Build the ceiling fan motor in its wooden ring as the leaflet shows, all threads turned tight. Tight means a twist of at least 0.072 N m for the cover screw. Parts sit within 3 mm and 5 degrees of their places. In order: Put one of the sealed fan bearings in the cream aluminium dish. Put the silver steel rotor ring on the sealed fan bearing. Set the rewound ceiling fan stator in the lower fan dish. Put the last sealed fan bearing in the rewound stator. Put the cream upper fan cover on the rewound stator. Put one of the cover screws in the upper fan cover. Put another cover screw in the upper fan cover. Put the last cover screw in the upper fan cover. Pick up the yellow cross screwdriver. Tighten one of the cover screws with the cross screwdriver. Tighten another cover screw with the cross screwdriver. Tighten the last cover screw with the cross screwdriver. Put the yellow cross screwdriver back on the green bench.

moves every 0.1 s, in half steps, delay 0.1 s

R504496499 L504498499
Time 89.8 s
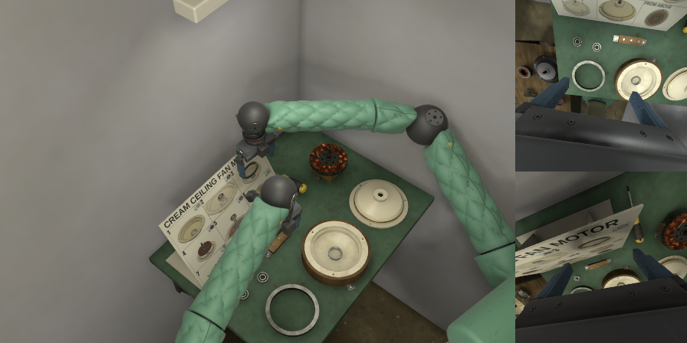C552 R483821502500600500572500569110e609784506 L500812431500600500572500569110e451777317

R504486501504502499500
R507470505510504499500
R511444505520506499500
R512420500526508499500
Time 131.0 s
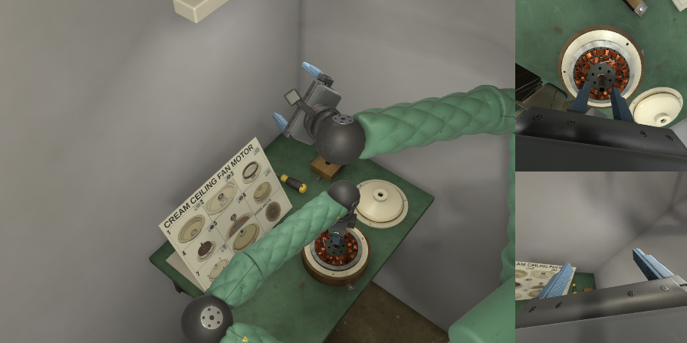C552 R508692451463531588551428547110e641711446 L541848453500600500527500596039e459783358

L416508459e462526428
L407518454500500500504e459532419
L407520454e463534418
L407524454498502500503
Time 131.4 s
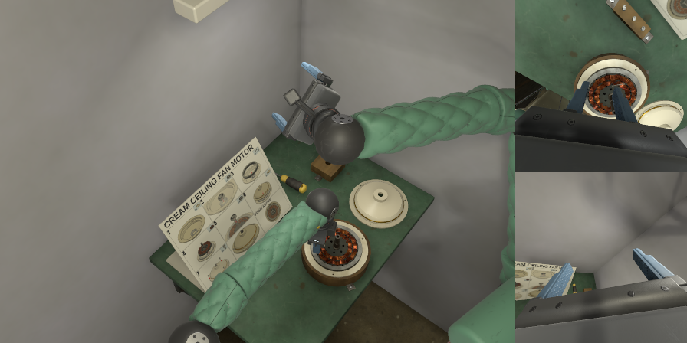C552 R507692451464531588551428547110e641711446 L524851445500600500527500596043e450788341

L407526456
L410526458e474540423
L407530456e477536420
L407530454500498502505e481536422
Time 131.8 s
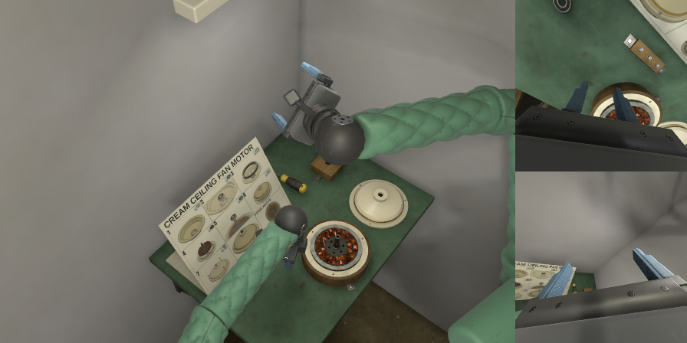C552 R507692451464531588551428547110e641711446 L503857436501600500528500596046e444796322

L409530456e484538425
L412532457e487540431
L416534459e490540437
L420534462500500500503e495532446
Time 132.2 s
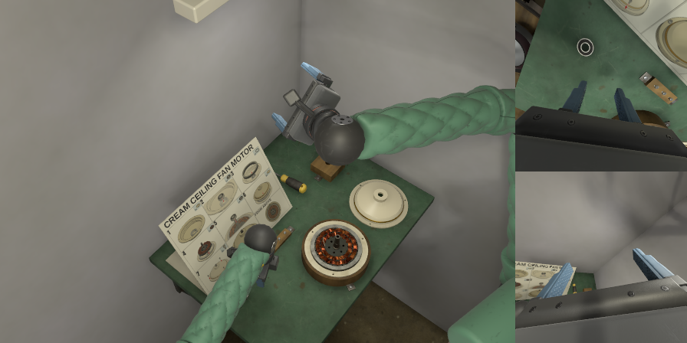C552 R507692451464531588551428546110e641711446 L482865426500600500528500596051e442804306

L444526473e497524464
L470518484
L489506495
L500498500
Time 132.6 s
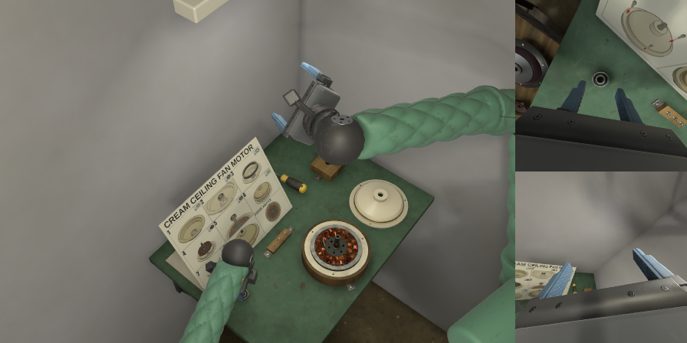C552 R507692451464531588551428546110e641711447 L471871421501600500528500596054e441807299

hold
hold
hold
hold
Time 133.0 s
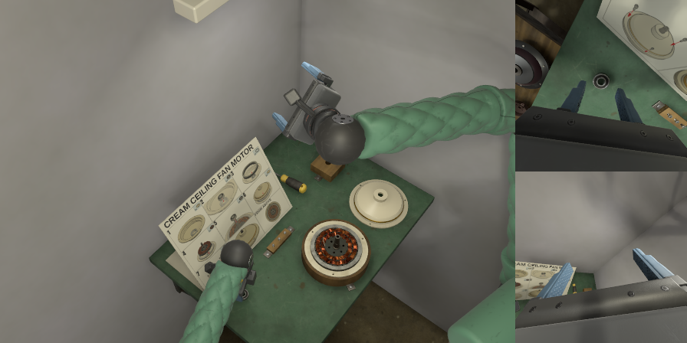C552 R507692451464531588551428547110e641711446 L471871421500600500528500596054e441807299

hold
hold
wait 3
L502508500
L502520502
